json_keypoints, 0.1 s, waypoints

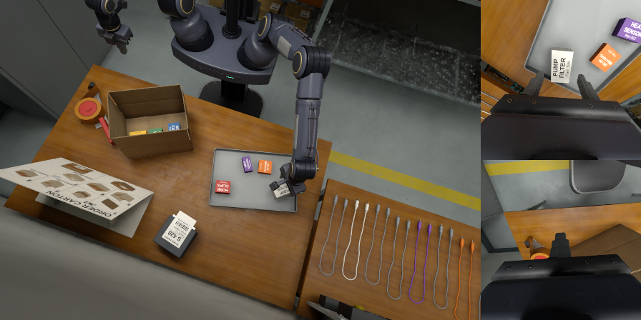R 282 -349 1022, 1 0 -100, 0 100 0, 0. L 570 422 905, 0 0 -100, -78 -63 0, 68. Base. Camera 888 269 1937, -33 -4 -94, -30 95 6
{"right": {"points": [281.7, -349.3, 1142.4, 282.3, -359.5, 1022.4, 282.3, -339.5, 1022.4]}, "left": {"points": [570.7, 422.6, 1025.0, 536.3, 394.5, 905.2, 604.5, 450.0, 904.8]}, "base": [0.0, 0.0, 0.000]}

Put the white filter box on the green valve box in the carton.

{"right": {"points": [281.7, -349.7, 1142.3, 282.3, -359.9, 1022.3, 282.2, -339.9, 1022.2]}, "left": {"points": [570.3, 422.8, 994.8, 536.0, 395.1, 874.9, 604.8, 450.0, 874.8]}, "base": [-0.1, 0.3, 0.000]}
